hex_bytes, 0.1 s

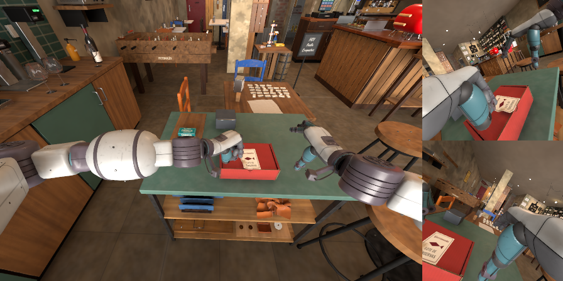R 315 412 411, -3 84 54, 8 -53 84, 119, tips 21 -14 152, 30 130 154, 6 130 155. L 110 467 426, 44 87 22, -59 47 -65, 0, tips 30 -55 100, 26 -59 153, 8 -54 93. Head 15 42. Camera 1405, 0 68 74, 100 0 0

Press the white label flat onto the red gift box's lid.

800800800800800800000800800800800800800800800800822827894800800800FFF800800800800800800800800800800800
